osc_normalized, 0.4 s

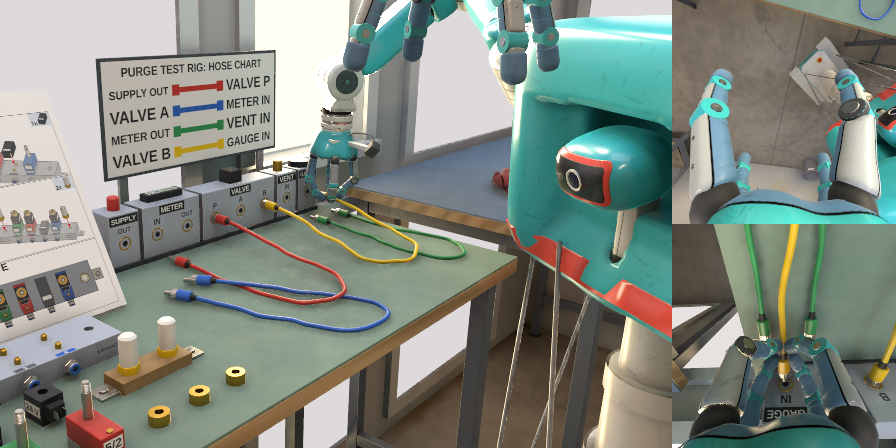R 237 -589 44, 2 -4 -100, 97 -24 3, 12, tips 0 -10 121, 9 0 121, 0 15 122, -16 0 123. L 392 148 357, 0 0 -100, 0 -100 0, 126, tips 0 73 123, 73 0 123, 0 -73 123, -73 0 123. Base. Camera 624 591 392, -31 -90 -31, -95 31 3

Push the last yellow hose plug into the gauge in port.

[0.032, -0.046, 0.003, 0.000, 0.000, 0.000, 1.00, 0.000, 0.000, 0.000, 0.000, 0.000, 0.000, 0.000, 0.000, 0.000, 0.000, 0.000, 0.000, 0.000, 0.000, 0.000, 0.000, 0.000, 0.000, -1.00, 0.000, 0.000, 0.000, 0.000, 0.000, 0.000, 0.000, 0.000, 0.000, 0.000, 0.000, 0.000, 0.000, 0.000, 0.000]
